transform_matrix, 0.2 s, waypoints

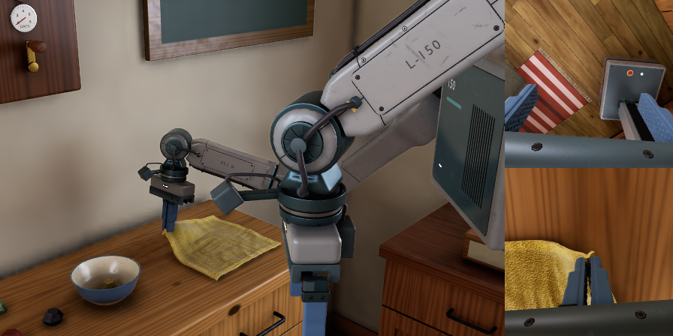R 683 -424 70, 12 12 -99, 75 -66 1, 4. L 450 378 352, 0 0 -100, 0 -100 0, 110. Camera 533 936 730, -4 -94 -35, -100 4 1
right matrix: 0.651 0.750 0.118 0.683 0.741 -0.661 0.116 -0.424 0.165 0.012 -0.986 0.070; gripper: 0.004
left matrix: 1.000 0.000 -0.002 0.450 0.000 -1.000 0.001 0.378 -0.002 -0.001 -1.000 0.352; gripper: 0.110

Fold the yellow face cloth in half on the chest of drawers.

right matrix: 0.675 0.723 0.147 0.654 0.708 -0.691 0.146 -0.389 0.207 0.005 -0.978 0.098; gripper: 0.005
left matrix: 1.000 -0.001 -0.001 0.451 -0.001 -1.000 0.001 0.378 -0.001 -0.001 -1.000 0.351
